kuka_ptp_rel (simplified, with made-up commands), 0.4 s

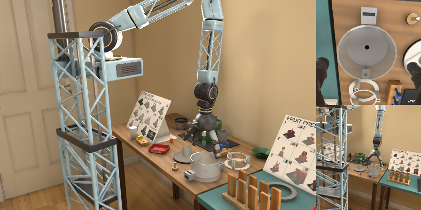R joints 46 62 -6 125 -48 -8 -79, 340 -350 146, 0 2 -100, 21 98 2, 151, tips 0 -88 176, 30 125 157, 0 87 178, -30 122 159. Torso joints 844. Camera -668 -1169 707, 64 73 -25, 74 -67 -5

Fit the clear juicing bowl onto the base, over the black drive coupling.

PTP_REL {A1 -0.18, A2 0.59, A3 -0.26, A4 -0.29, A5 0.10, A6 -0.40, A7 -0.01}
GRIP(152.3)
